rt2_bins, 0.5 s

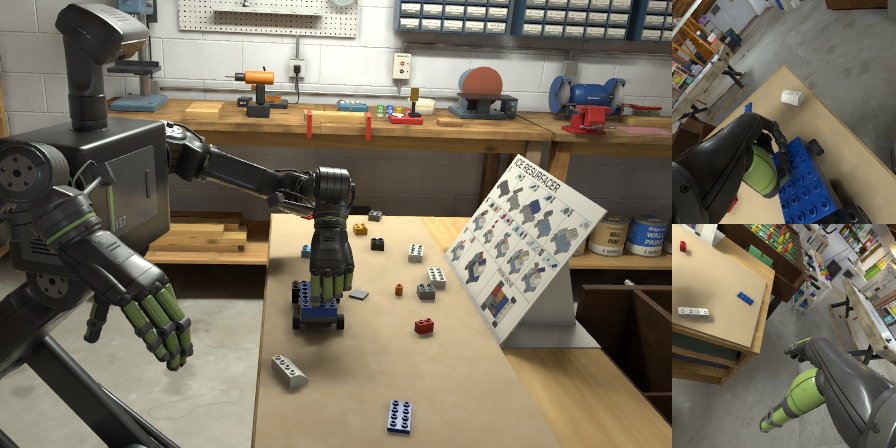R 354 -421 188, 0 0 -100, 100 0 0, 96, tips 15 -12 123, 21 106 124, 4 106 125, -13 107 122, -28 104 102. L 471 -20 60, 2 -1 -100, -27 96 -1, 0, tips 18 -40 104, 21 -50 105, 7 -43 68, -10 -41 60, -21 -40 55. Base. Camera 710 -975 563, -21 92 -33, 97 24 5

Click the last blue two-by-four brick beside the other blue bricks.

0 129 128 128 128 128 128 0 128 128 128 128 128 128 128 128 128 128 128 128 128 128 128 128 128 144 128 128 128 255 128 128 128 128 128 128 128 127 125 127 127 126 128 127 126 128 128 128
